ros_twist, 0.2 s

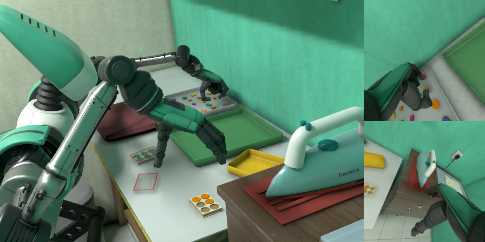R 451 -389 1081, 0 -1 -100, 100 0 0, 96, tips 15 -12 123, 21 106 124, 4 106 125, -13 107 122, -28 104 102. L 609 456 843, -1 0 -100, -96 -28 1, 18, tips 17 -24 106, 17 -70 108, 6 -44 74, -10 -40 66, -22 -39 60. Base. Camera 421 -1155 1505, 3 91 -41, 99 -9 -11

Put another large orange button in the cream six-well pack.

right_twist: {linear: {x: 0.000, y: 0.000, z: 0.000}, angular: {x: 0.00, y: 0.00, z: 0.00}}
right_gripper: {position: 0.096}
right_thumb: {thumb_x: 0.000, thumb_y: 0.000, thumb_z: 0.000}
right_index: {index_x: 0.000, index_y: 0.000, index_z: 0.000}
right_middle: {middle_x: 0.000, middle_y: 0.000, middle_z: 0.000}
right_ring: {ring_x: 0.000, ring_y: 0.000, ring_z: 0.000}
right_little: {little_x: 0.000, little_y: 0.000, little_z: 0.000}
left_twist: {linear: {x: -0.002, y: 0.022, z: 0.022}, angular: {x: -0.01, y: -0.02, z: -0.60}}
left_gripper: {position: 0.018}
left_thumb: {thumb_x: 0.000, thumb_y: 0.000, thumb_z: 0.000}
left_index: {index_x: 0.000, index_y: 0.000, index_z: 0.000}
left_middle: {middle_x: 0.000, middle_y: 0.000, middle_z: 0.000}
left_ring: {ring_x: 0.000, ring_y: 0.000, ring_z: 0.000}
left_little: {little_x: 0.000, little_y: 0.000, little_z: 0.000}
cmd_vel: {linear: {x: 0.000, y: 0.000}, angular: {z: 0.00}}
